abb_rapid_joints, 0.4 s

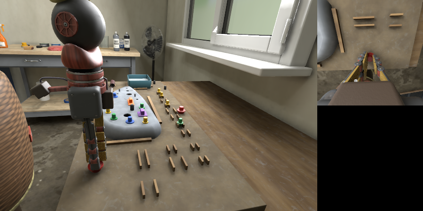R joints 41 6 49 110 1 15 -19, 319 -247 53, 0 0 -100, -40 -92 0, 16. Torso joints 270. Base. Camera 236 -586 326, 56 73 -39, 81 -59 5
MoveAbsJ [40.8,5.6,49.1,110.0,1.2,15.3,-18.6], vmax, fine, tool0;
g_MoveTo 16.5;
Set_torso [269.8];
Set_base [0.0,0.0,0.0];

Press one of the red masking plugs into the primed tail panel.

MoveAbsJ [37.6,0.3,45.4,113.0,0.8,21.2,-15.0], vmax, fine, tool0;
g_MoveTo 0.0;
